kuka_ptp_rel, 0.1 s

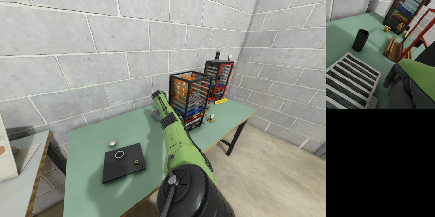R joints 49 60 34 -86 75, 372 -782 777, 5 -3 -100, -52 -86 0, 28, tips 16 17 107, 17 77 107, 7 44 74, -10 40 66. Torso joints 498. Base. Head -65 31. Camera 88 -82 1277, 36 -78 -52, -91 -42 0

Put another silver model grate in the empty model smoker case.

PTP_REL {A1 -0.47, A2 -0.31, A3 -0.69, A4 1.24, A5 0.73}
GRIP(28.5)
